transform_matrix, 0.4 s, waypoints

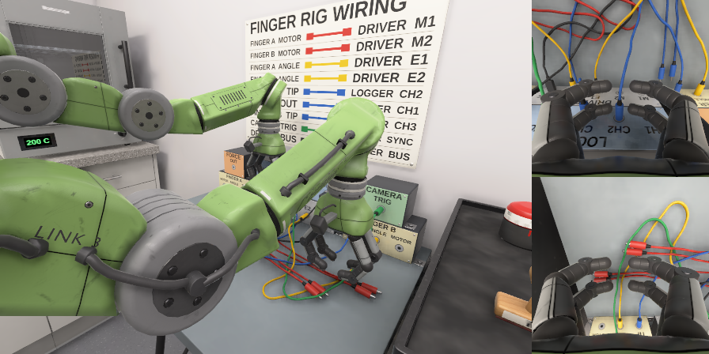R 478 -243 59, 0 0 -100, 1 100 0, 21, tips 19 -18 131, 18 18 131, -18 18 131, -18 -18 131. L 635 51 107, 0 0 -100, 1 100 0, 21, tips 19 18 131, 18 -19 130, -18 -18 131, -18 19 131. Base. Camera 86 -402 370, 73 61 -32, 65 -76 1
right matrix: -1.000 0.007 0.001 0.478 0.007 1.000 0.003 -0.243 -0.001 0.003 -1.000 0.059; gripper: 0.021; thumb: 0.019 -0.018 0.131; index: 0.018 0.018 0.131; middle: -0.018 0.018 0.131; ring: -0.018 -0.018 0.131
left matrix: -1.000 0.007 -0.001 0.635 0.007 1.000 0.002 0.051 0.001 0.002 -1.000 0.107; gripper: 0.021; thumb: 0.019 0.018 0.131; index: 0.018 -0.019 0.130; middle: -0.018 -0.018 0.131; ring: -0.018 0.019 0.131
base: 0.000 0.000 0.000

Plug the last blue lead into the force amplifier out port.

right matrix: -1.000 0.007 0.001 0.477 0.007 1.000 0.003 -0.243 -0.001 0.003 -1.000 0.059; thumb: 0.019 -0.019 0.131; index: 0.018 0.019 0.131
left matrix: -0.999 -0.046 -0.006 0.616 -0.046 0.995 0.085 0.105 0.002 0.085 -0.996 0.128; thumb: 0.018 0.019 0.131; middle: -0.018 -0.019 0.131; ring: -0.018 0.018 0.130
